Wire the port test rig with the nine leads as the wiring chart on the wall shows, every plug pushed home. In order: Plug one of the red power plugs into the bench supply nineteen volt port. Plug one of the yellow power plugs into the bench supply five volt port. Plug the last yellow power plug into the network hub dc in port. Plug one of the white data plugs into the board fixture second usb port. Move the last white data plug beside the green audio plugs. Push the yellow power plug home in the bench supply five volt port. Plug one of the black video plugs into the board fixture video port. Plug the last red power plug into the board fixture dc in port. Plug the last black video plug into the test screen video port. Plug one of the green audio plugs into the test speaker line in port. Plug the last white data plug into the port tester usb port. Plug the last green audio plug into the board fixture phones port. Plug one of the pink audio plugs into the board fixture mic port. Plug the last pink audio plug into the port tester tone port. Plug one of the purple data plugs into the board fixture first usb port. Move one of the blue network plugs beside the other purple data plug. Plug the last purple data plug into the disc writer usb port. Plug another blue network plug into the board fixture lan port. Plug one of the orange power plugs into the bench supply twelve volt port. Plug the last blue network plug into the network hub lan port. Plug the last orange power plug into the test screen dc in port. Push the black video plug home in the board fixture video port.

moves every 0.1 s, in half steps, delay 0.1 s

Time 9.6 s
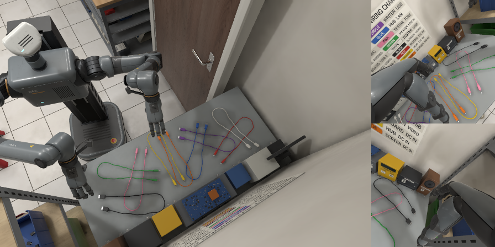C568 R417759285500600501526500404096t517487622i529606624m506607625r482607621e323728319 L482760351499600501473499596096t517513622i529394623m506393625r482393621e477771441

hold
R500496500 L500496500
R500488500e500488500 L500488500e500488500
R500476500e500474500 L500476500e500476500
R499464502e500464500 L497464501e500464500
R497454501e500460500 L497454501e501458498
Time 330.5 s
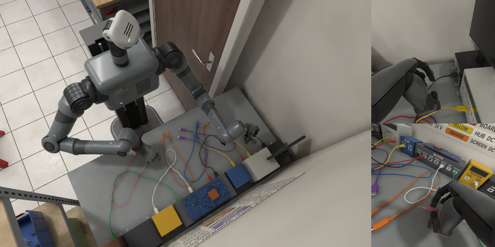C568 R482822329524596518559500419000t517535607i525557609m506545563r486542557e367789334 L610806350523593471438491422013t517474608i526433609m506456574r487460567e539796413

R534492485500534500500t506527483i498474479e571440373
R533492476499540502500e587428375
R533492474499542502500e594448412
R540488475500548500500e603468443
R542488473500554500500e607484466
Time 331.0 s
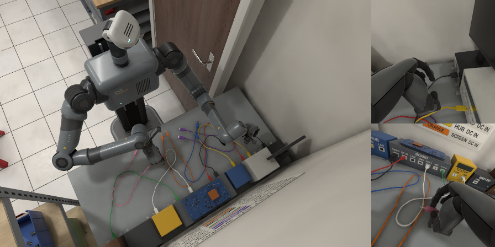C568 R491820323528596508528500404000t517536608i525557610m506545563r486543556e387779310 L610806349523593471438491422013t517474608i526433609m506456574r487460567e539796413

R539490470499558502500e605486478
R532496467501558503500e596480484
R528498466502556501500e589470487
R527496463500558500500e585464490
R524496464499558502500i498474477e581462495
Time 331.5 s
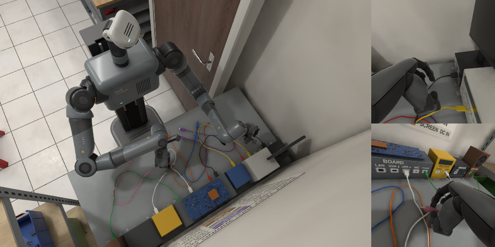C568 R500818314528596494479500402000t517536608i525557610m506545563r486543556e414773303 L610806350523593471438491422013t517474608i526433609m506456574r487460567e539796413

R524496464499556502500e577460500
R525496463500556500500e575452501
R524500460501558498500e571448504
R527504453503556497500e563456509
R530510445506552496500e555462513
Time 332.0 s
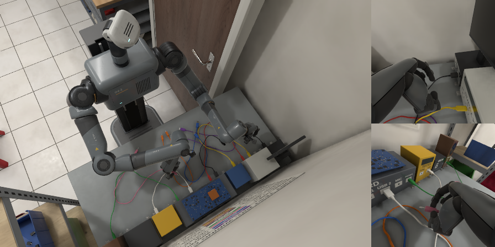C568 R508818303520596478427500432000t517536608i525557610m506545563r486543556e436761303 L610806350523593471438491422013t517474608i526433609m506456574r487460567e539795413

R528514444507544492500e544468513
R525516447508536490500e532476512
R520516454506528490500e524484511
R514512465505520491500e516492508
R508506479502510494500
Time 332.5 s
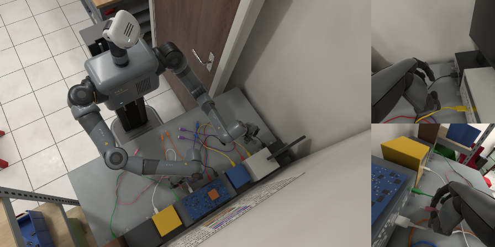C568 R515822289517596478406509466000t516536608i525557610m506545563r486543556e448753307 L610806349523593471438491422013t517474608i526433609m506456574r487460567e539796413

hold
Rt506525483i498475478
Rt505521487i498478482m500501499r500501499
R499500497t505517490i499481485m500501498r500501498
R503502493t504513493i499485489
